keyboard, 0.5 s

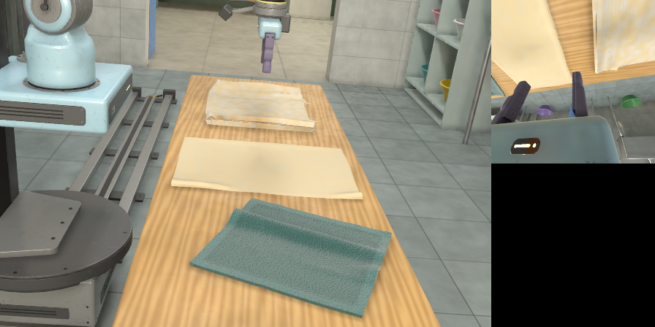R 64 260 1198, 0 100 0, -1 0 100, 72. Camera 439, 3 39 92, 100 -8 0

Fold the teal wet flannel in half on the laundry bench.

> a7 f1 s32 q2 x17
